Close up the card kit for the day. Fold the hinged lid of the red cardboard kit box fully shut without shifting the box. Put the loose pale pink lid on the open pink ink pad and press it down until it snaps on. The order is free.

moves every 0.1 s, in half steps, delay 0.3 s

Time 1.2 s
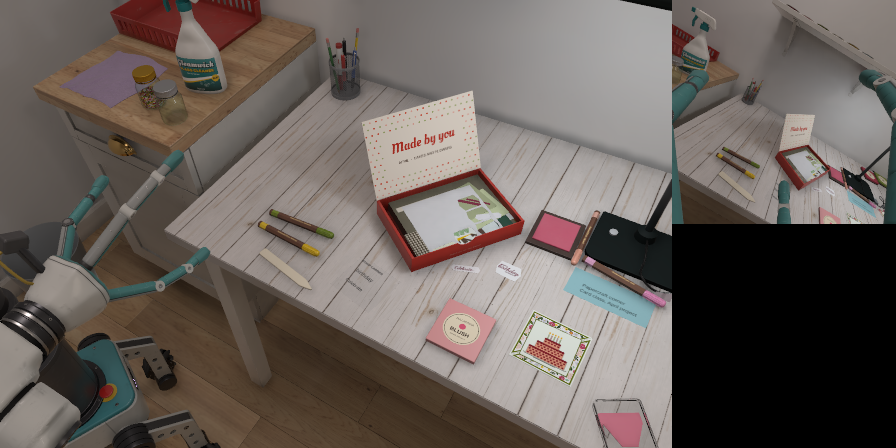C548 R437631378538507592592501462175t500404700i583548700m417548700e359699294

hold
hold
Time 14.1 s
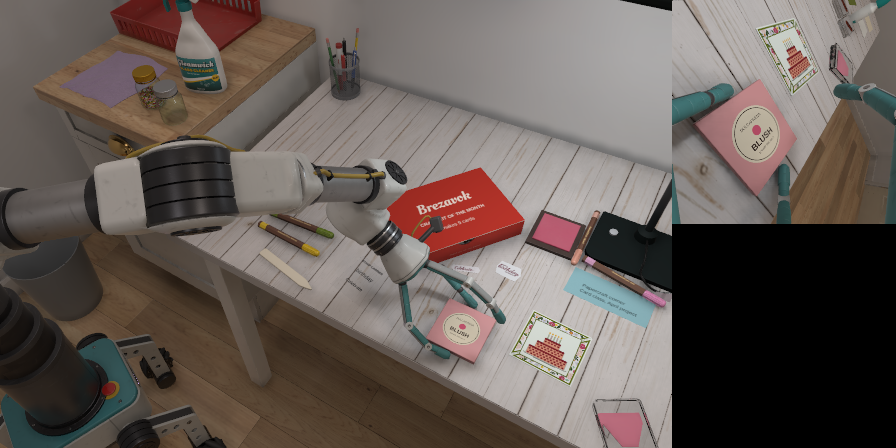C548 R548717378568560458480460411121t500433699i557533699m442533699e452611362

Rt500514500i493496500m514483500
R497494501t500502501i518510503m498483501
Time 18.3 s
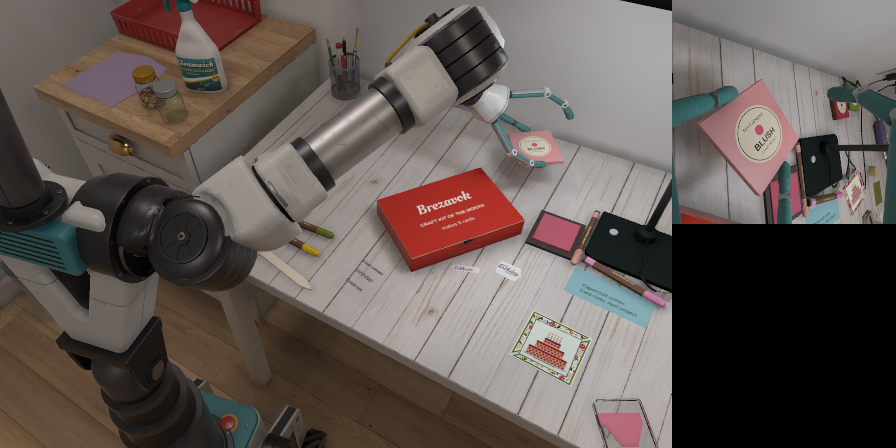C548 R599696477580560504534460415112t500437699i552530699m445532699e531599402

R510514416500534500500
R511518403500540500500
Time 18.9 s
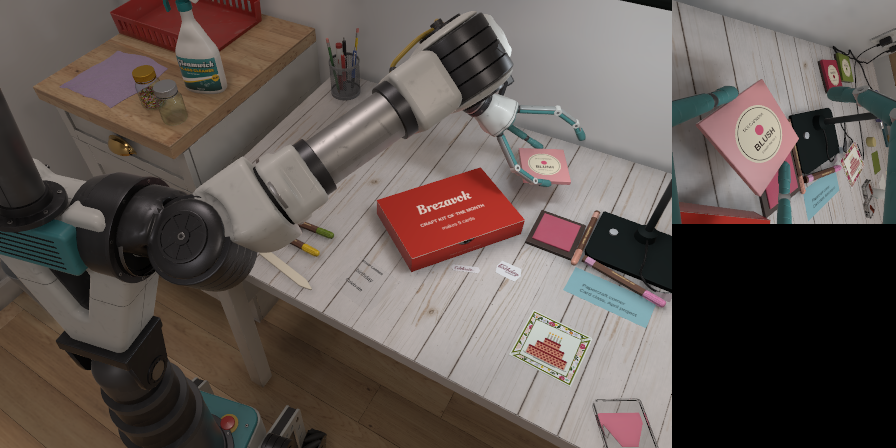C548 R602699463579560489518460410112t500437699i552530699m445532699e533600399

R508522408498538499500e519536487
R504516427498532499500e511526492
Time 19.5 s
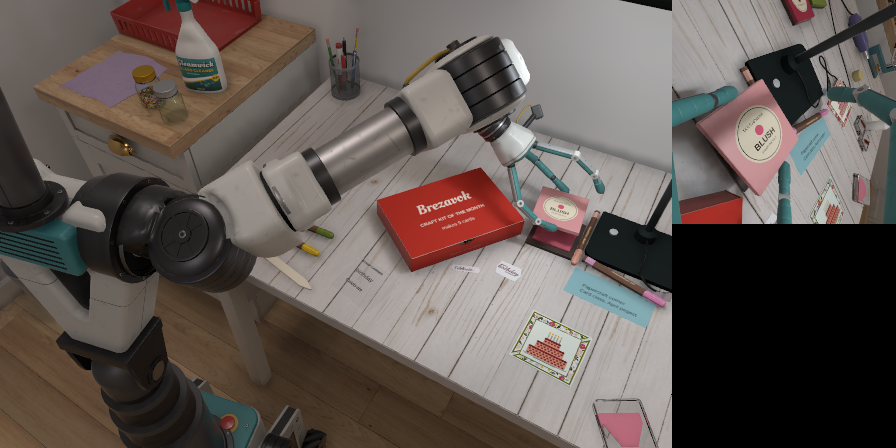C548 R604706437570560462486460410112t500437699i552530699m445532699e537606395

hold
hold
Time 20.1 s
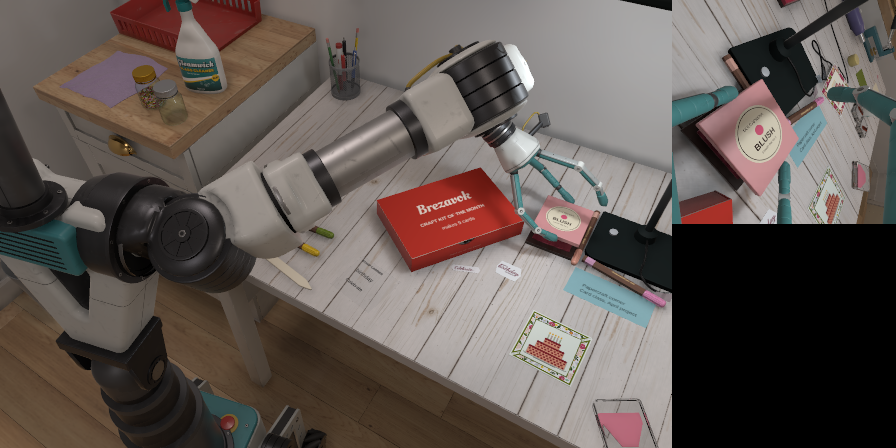C548 R605707433568560458480460411112t500437699i552530699m445532699e537607395

R496528500
R497520498
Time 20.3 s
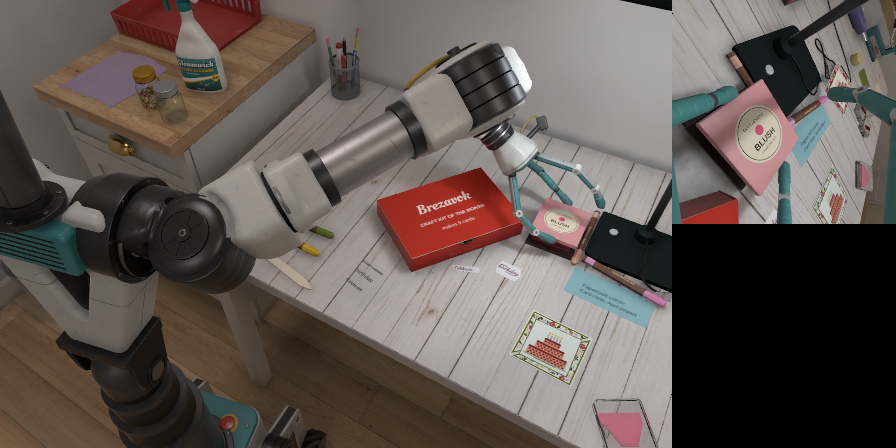C548 R604710433568560458480460411112t500437699i552530699m445532699e537608396

hold
R497504498t500501500m502498500
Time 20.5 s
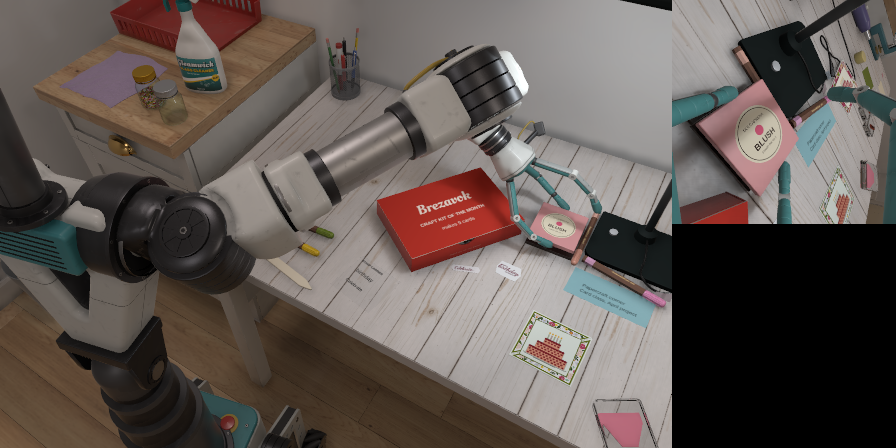C548 R604713433568560457480459411112t500437699i552530699m445532699e537610398

Rm501499500
Rt500499500m499500500
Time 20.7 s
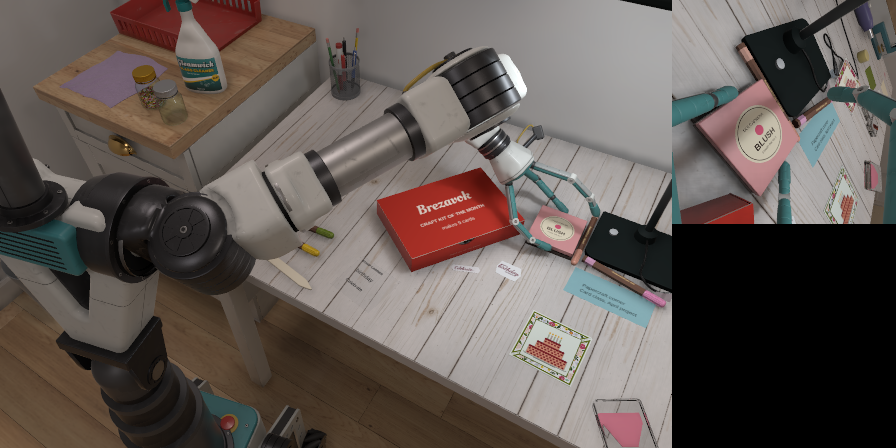C548 R604715433568560458480460411112t500437699i552530699m445532699e537611398

R498496499t500499500i501501500m498501500
Rt500498500i502501500m498501500
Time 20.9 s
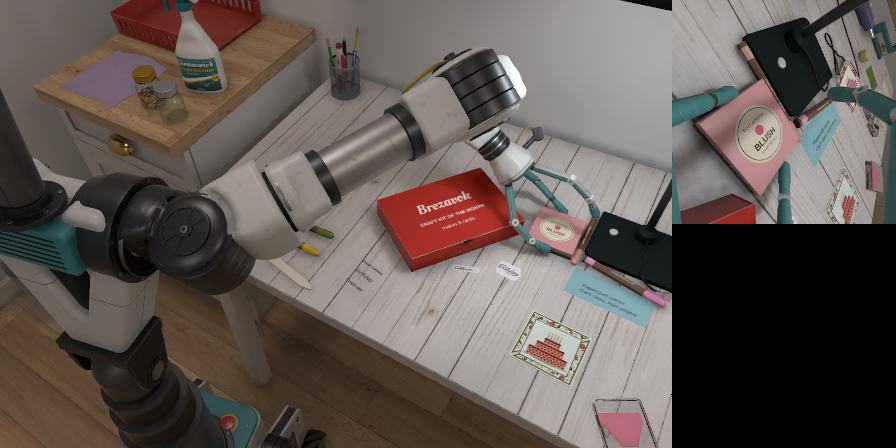C548 R604716433568560458480460411112t500437699i552530699m445532699e537611399

Rt500497500i503502500m497501500
Rt500494500i507504500m495502500
hold
Rt500498500m498501500
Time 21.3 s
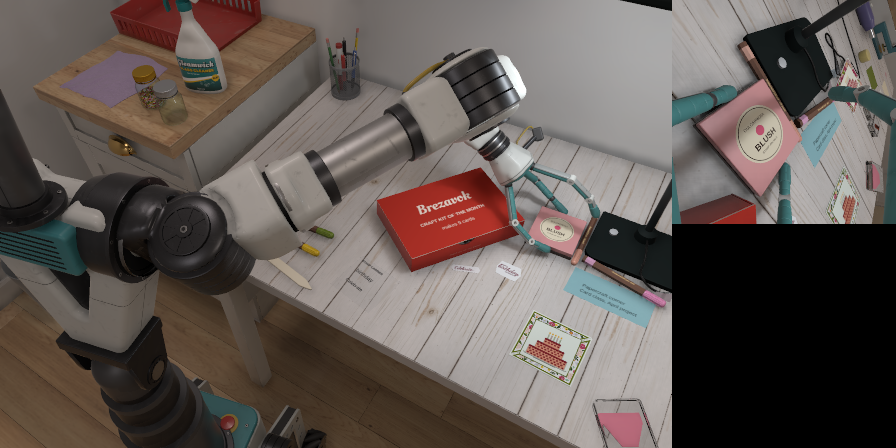C548 R604716433568560458480460411116t500435699i553531699m444534699e537611399

hold
R497494498
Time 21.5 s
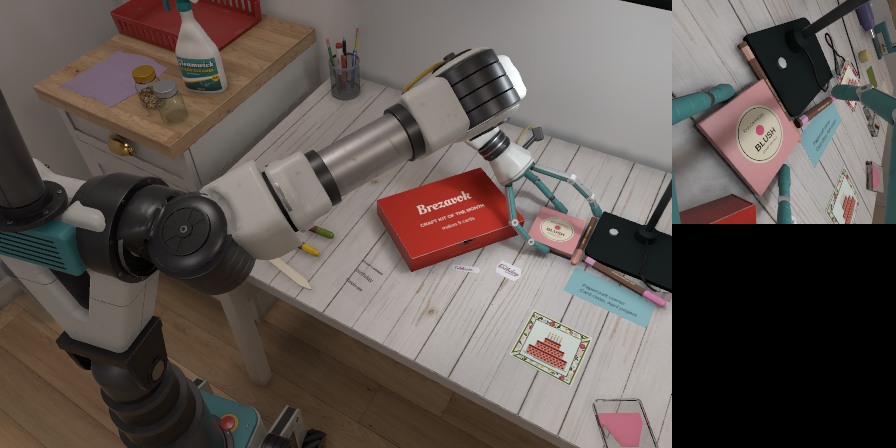C548 R604716433568560458480460411124t500431699i558533700m440535699e537611399

R497486498
R497478498
R497474498
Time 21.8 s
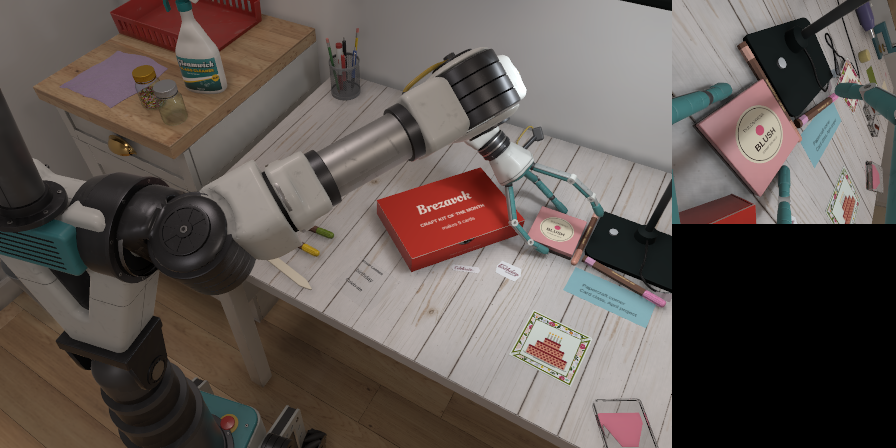C548 R604716433568560458480460411127t500430699i560534699m440535699e537611399

R496474500500502500500t500504500i497499500m503498500
R496482500t500510500i492496500m508495500
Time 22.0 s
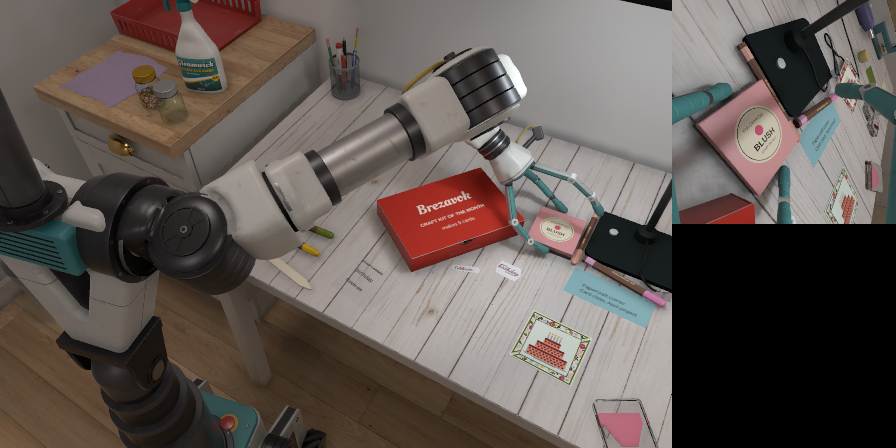C548 R604715433568560458480460411127t500430699i560534699m440535699e537611399

R493490501t500514500i489494500m511493500
Rt500513500i489494500m511493500
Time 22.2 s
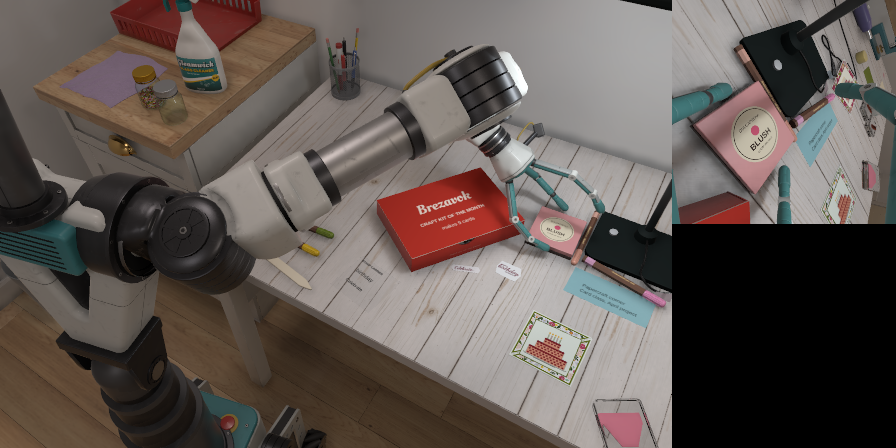C548 R604713433568560458480460411126t500430699i560534699m440535699e537610398

R494500499t500502500i498499500m503498500
R494504499t500512499i486491499m515492499
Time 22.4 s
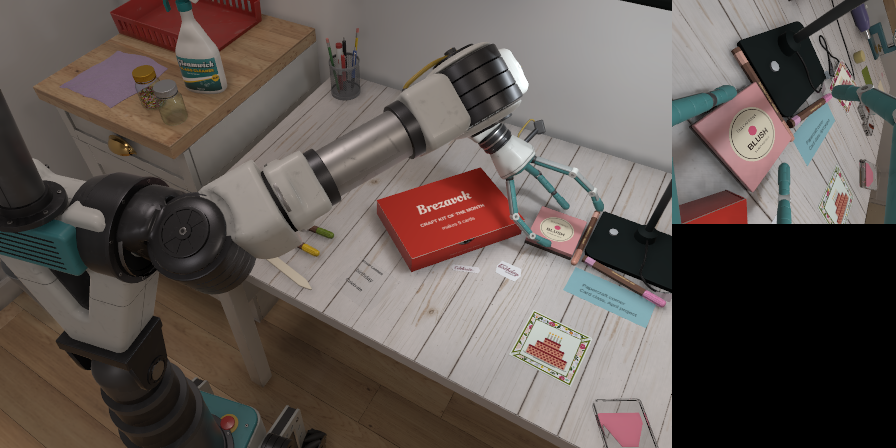C548 R603712433568560457480460411113t500438699i554532699m445532699e537609398

R494506499t500503500i498498500m503499500
R496506500t500507500i492495500m508496500
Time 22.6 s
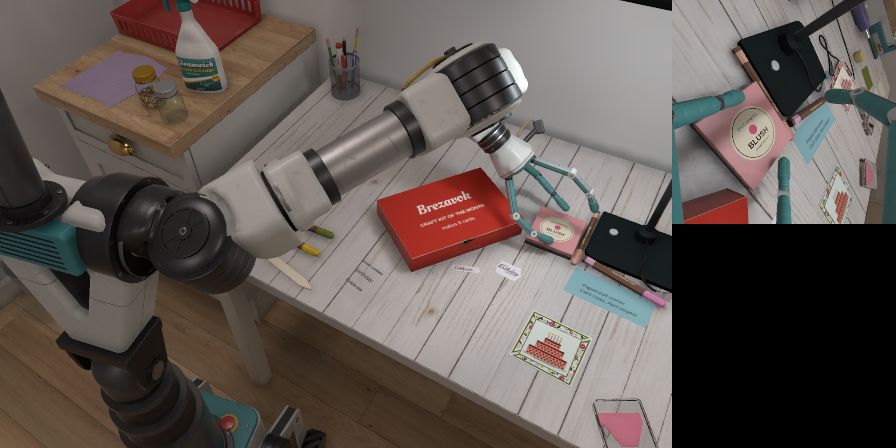C548 R603712433567560457479460411097t500446699i547528699m452527699e537609398

R496506500t500498501i503502501m497502501
Ri502501500
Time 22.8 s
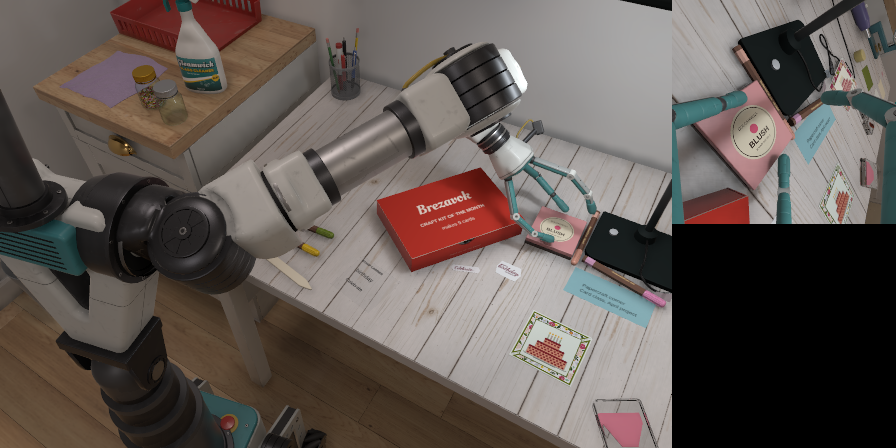C548 R603712433567560457479460411083t500452699i541524699m459524699e536609398

Ri503502500
Rt500499500
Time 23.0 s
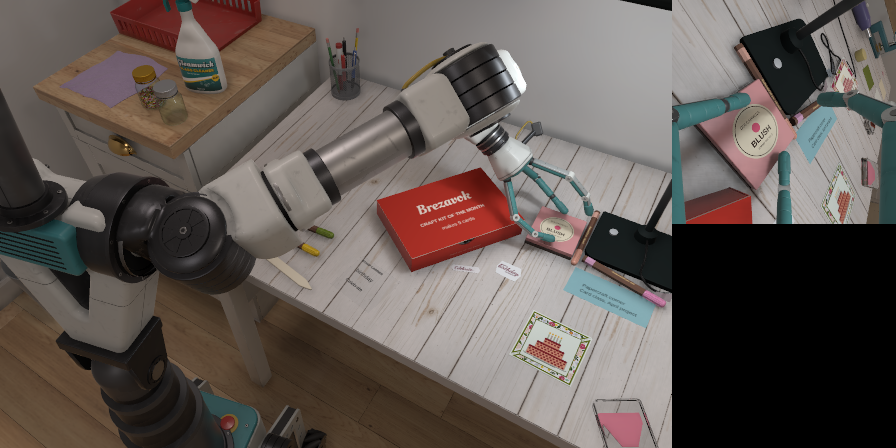C548 R603713434567560457479460411081t500453699i541523699m460524699e536610398

hold
hold
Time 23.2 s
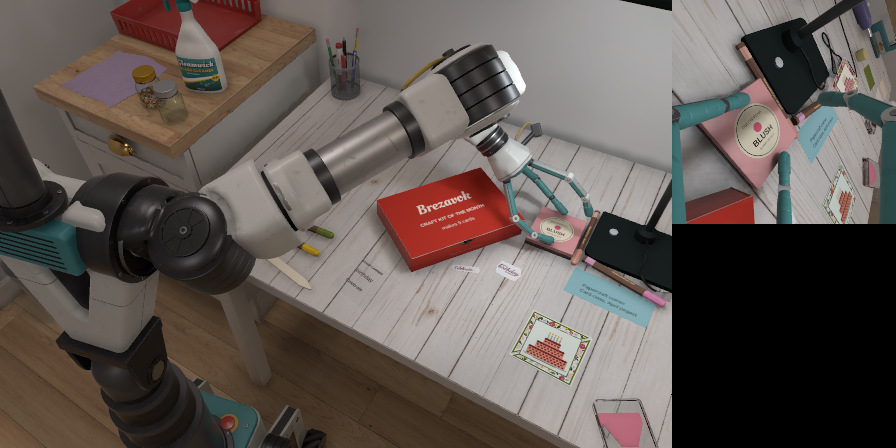C548 R602714434567560457479460411086t500451700i543525700m457525700e536610399

R497502498503500499500
R497508498
R497514496
R499514497
R497518496m499499500
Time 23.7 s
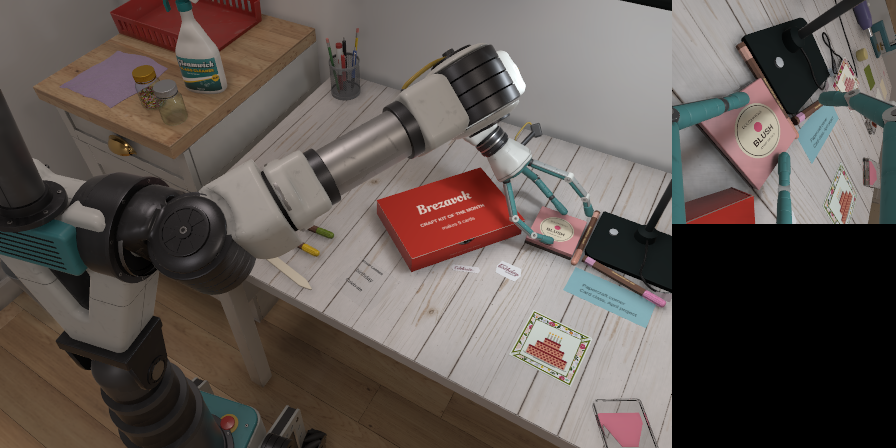C548 R602714434568560457479460411087t500450699i543525700m457525700e536610399

R497524496t500498500m498497500
R498528495m497496500
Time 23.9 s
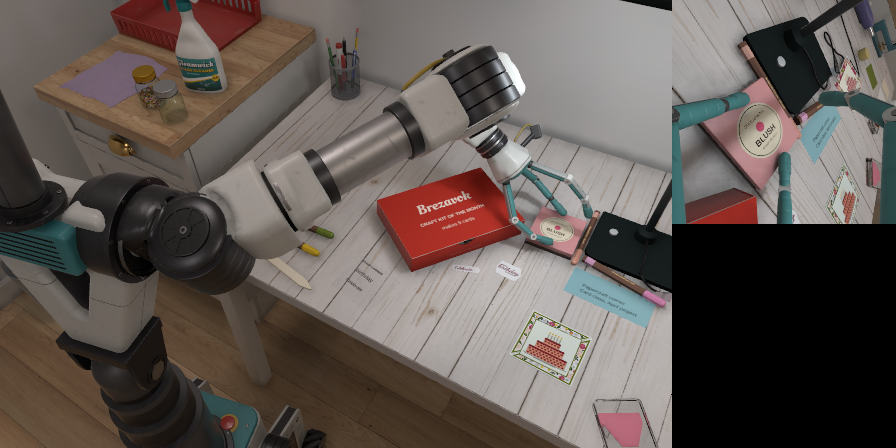C548 R602715434568560458479461410086t500451699i543525700m458526700e536610399

R498530495t500496501m495494501
R499530493t500495501m494494501
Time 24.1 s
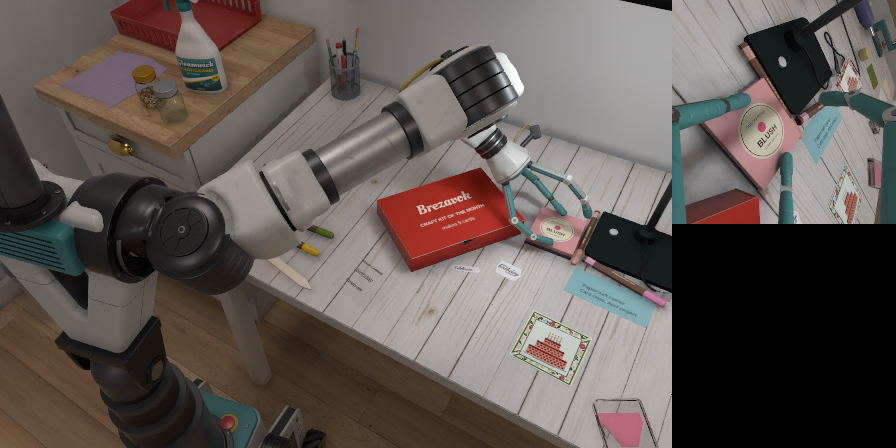C548 R602715434568560458479462410086t500452699i543525700m459528699e536611399

Rt500493501m494493501
Rt500492501m493492501
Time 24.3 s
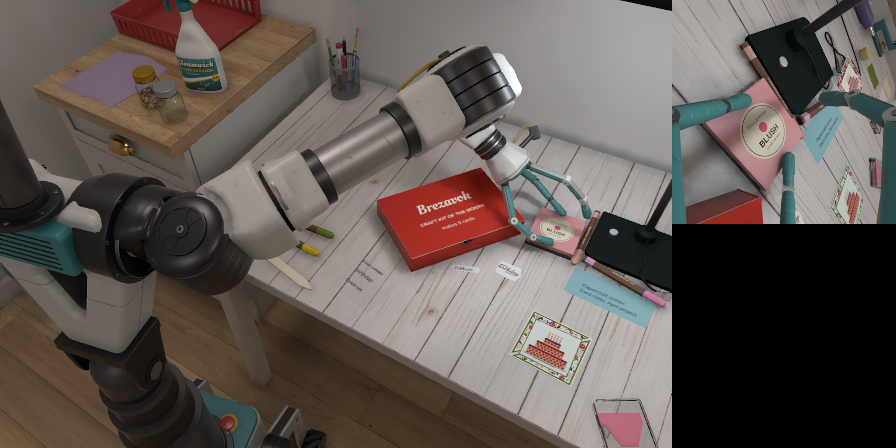C548 R602716434568560458478462410085t500453699i543525700m460530699e536612400

Rt500491502m492491501
Rt500490502m492490501
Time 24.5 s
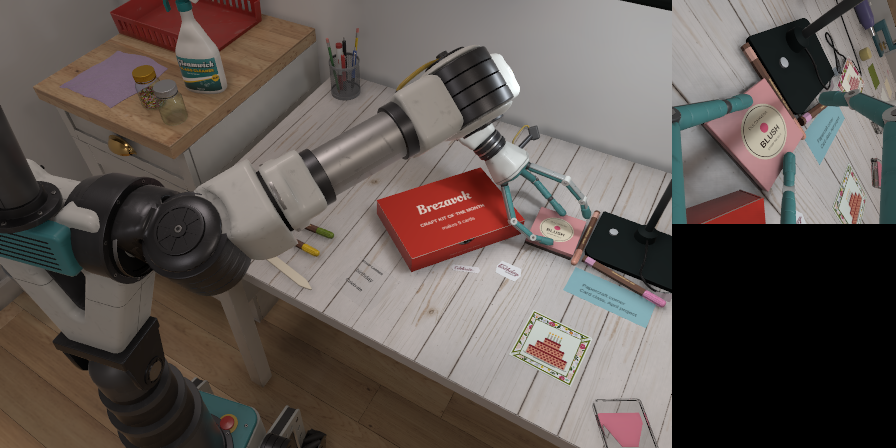C548 R602716435569560459478463410084t500455699i543525700m461531699e536612400

Rt500489502m491490501
R499520490t500488501m490489501
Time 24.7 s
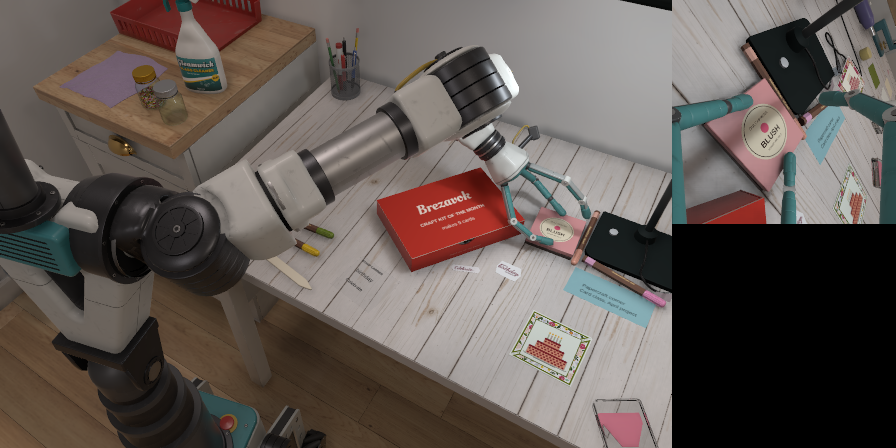C548 R602716435569560459478463410084t500455699i543525700m461531699e536612400

R500506491t500487501m490488501e504508497
R500488491t500486501m489487501e505498491
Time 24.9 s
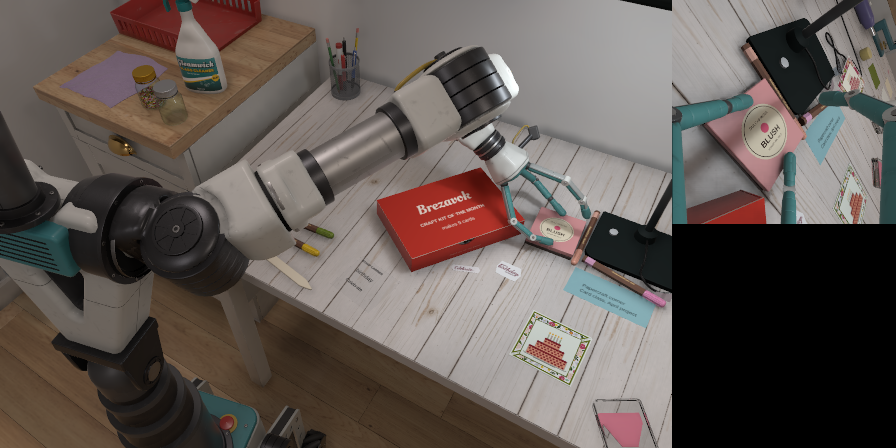C548 R602716435569560459478463410084t500455699i543525700m461531699e536612400

R499472493t500487501m488487500e503486486
R497446496t500485500i503502500m484492500
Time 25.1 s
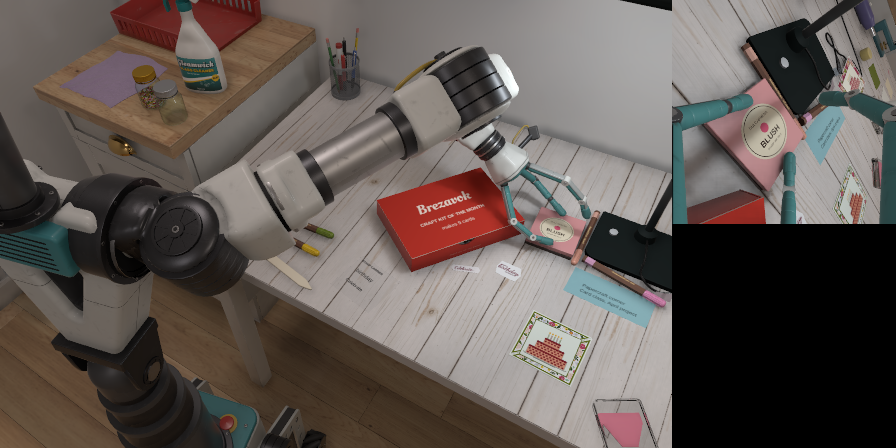C548 R602716435569560459478463409084t500454699i543525700m461530699e536612400

R491416500t500484499i508505500m481500500
R475394495t500492499i512507500m485510500
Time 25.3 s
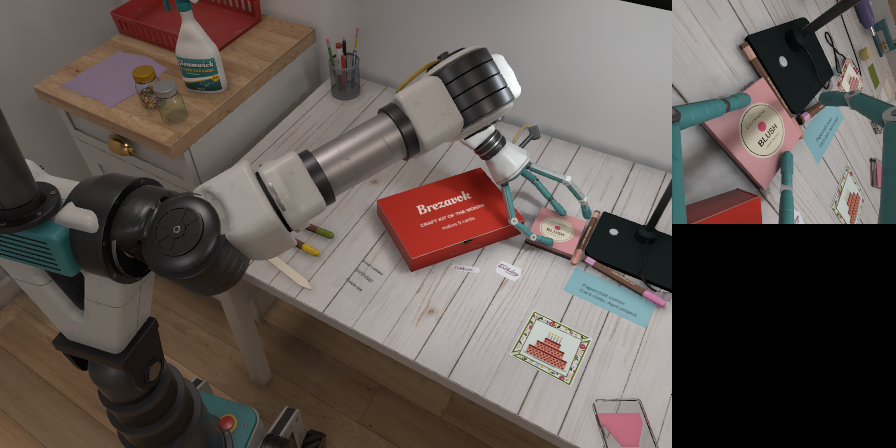C548 R602715434568560459479462410086t500450700i543525700m460525700e537612399

R452390487t500498500i511506500m496514500e498442458
R429402476t500502500m503511500
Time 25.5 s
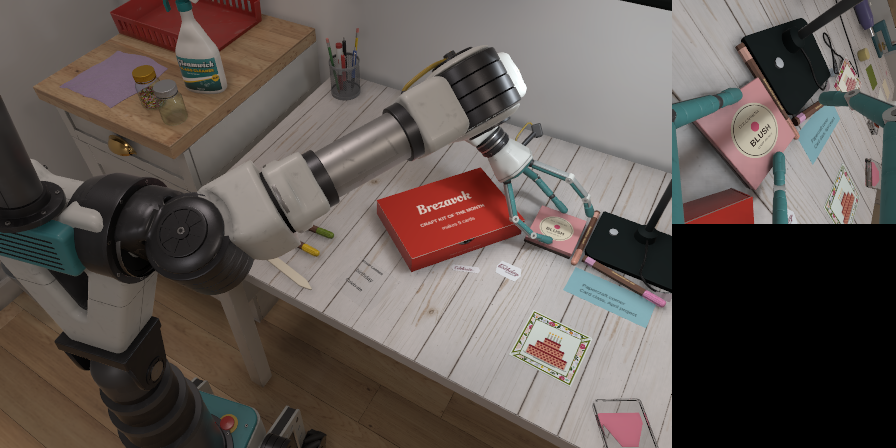C548 R603713434568561458480461410097t500439700i544525700m450517700e537610397

R409418465t500502500
R402432461m502502500
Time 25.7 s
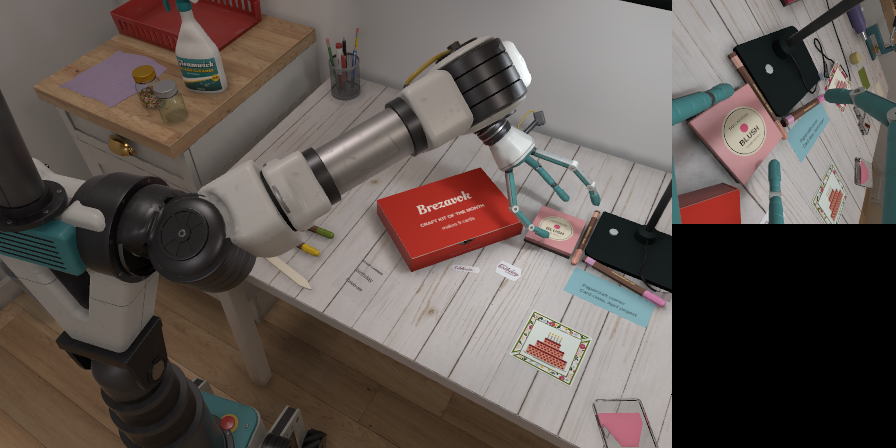C548 R602704434568561458480461410116t500431699i551530700m439522700e537604394

R402444459
R414454465
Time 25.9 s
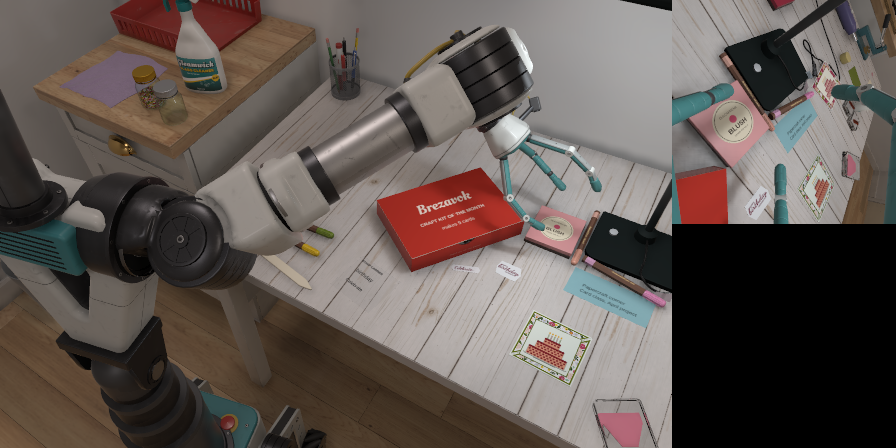C548 R596696432568561459480461410122t500432700i557533700m440531700e537599390

R432464473
R455476482
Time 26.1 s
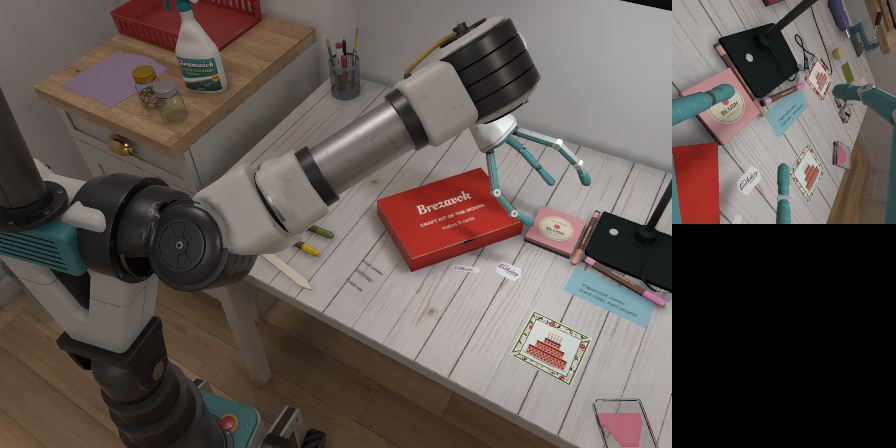C548 R588690429568561459480461410121t500433699i557533700m441533700e536594385

hold
hold
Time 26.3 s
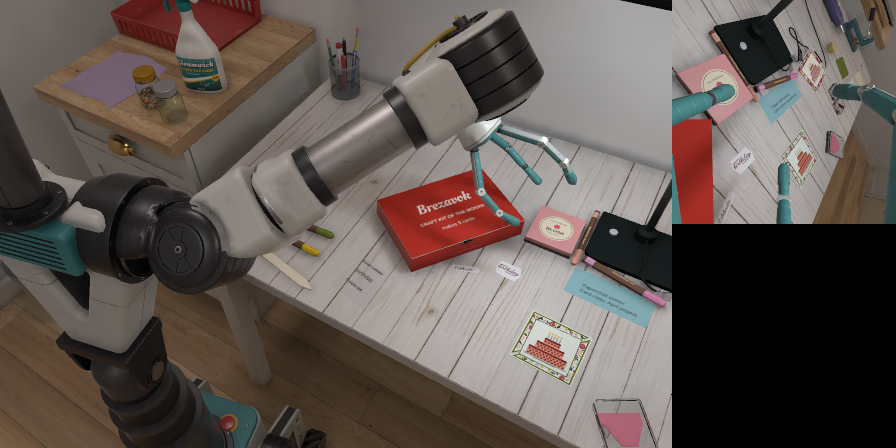C548 R581686426568561459480461410121t500433699i557533700m442533700e535590382

hold
hold
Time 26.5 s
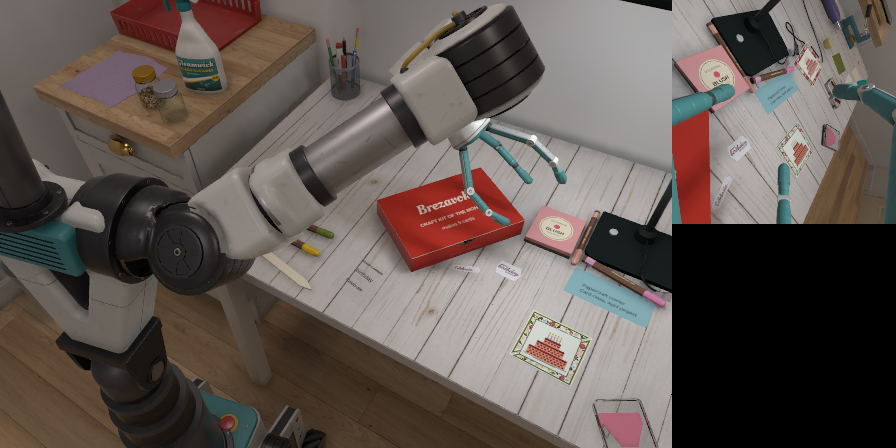C548 R576683424568561459480461410121t500433699i557533700m442533700e535588381

hold
hold
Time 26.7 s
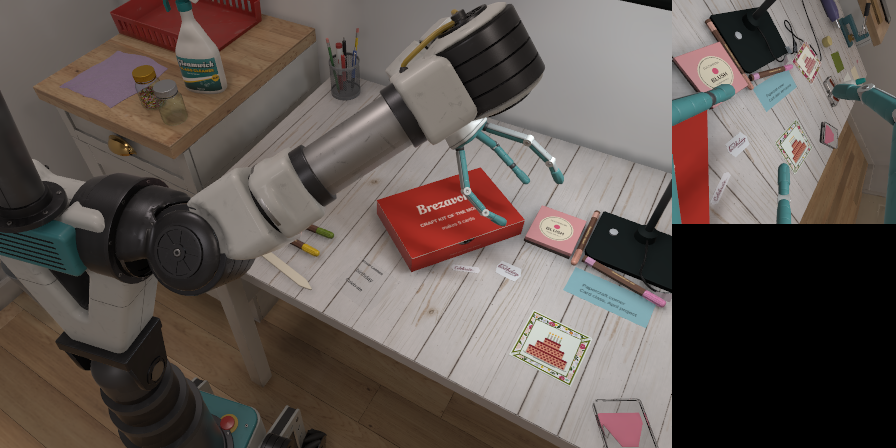C548 R575683424568560458479461410121t500433699i557533700m442533700e535588380

hold
hold
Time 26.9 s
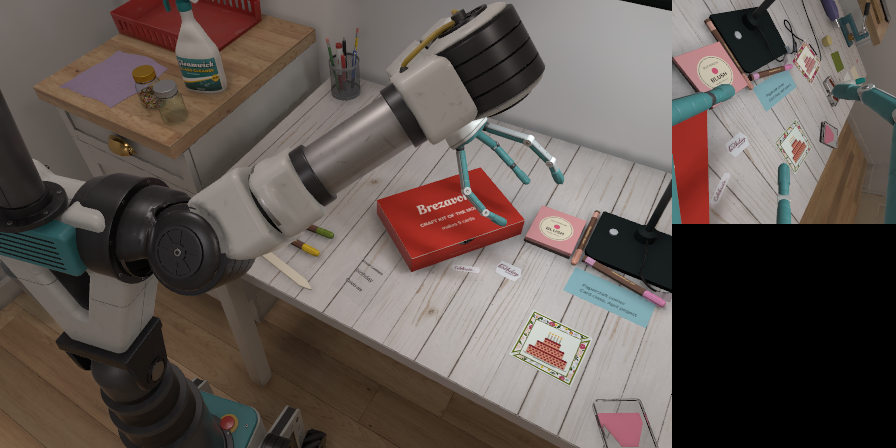C548 R575683424568560458479461410121t500433699i557533700m442533700e535588380

hold
hold
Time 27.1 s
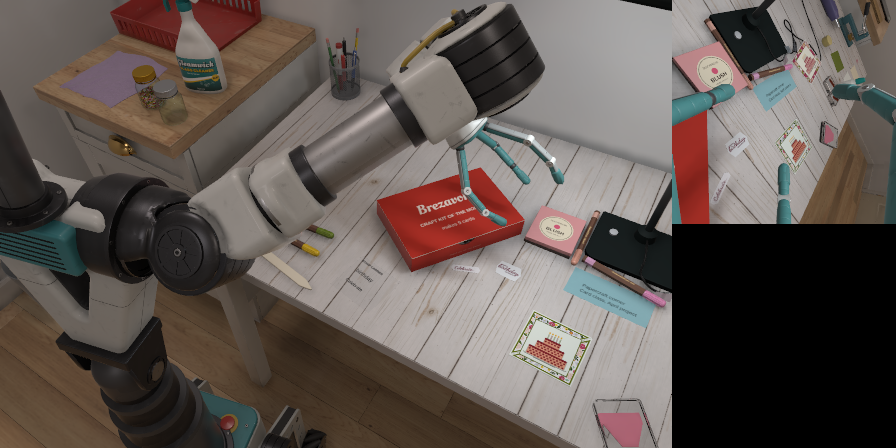C548 R575683424568560458479461410121t500433699i557533700m442533700e535588380

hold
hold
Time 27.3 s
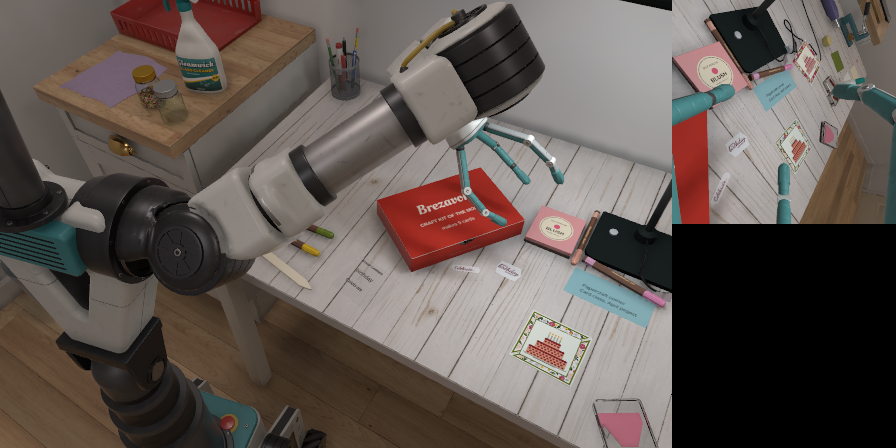C548 R576683424568560458479461410121t500433699i557533700m442533700e535588380

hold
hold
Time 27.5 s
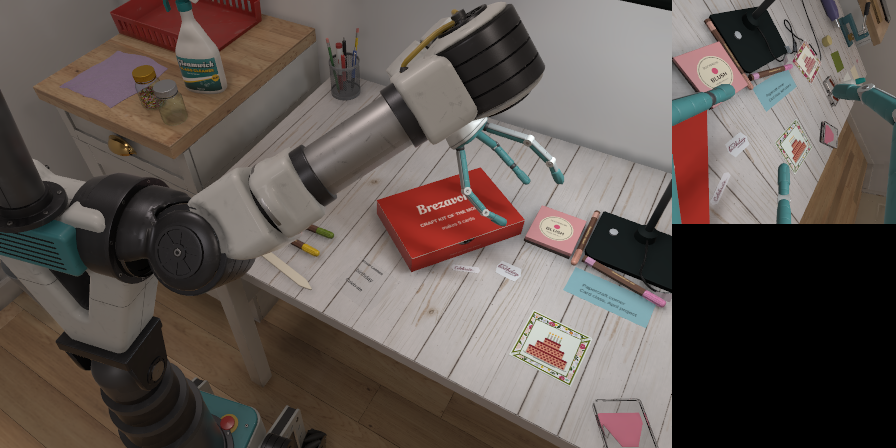C548 R576683424568560458479461410121t500433699i557533700m442533700e535588381

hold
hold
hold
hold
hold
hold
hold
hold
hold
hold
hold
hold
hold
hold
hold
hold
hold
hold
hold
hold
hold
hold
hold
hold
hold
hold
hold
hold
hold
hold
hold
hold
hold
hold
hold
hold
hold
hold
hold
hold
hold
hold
R497496498
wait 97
done
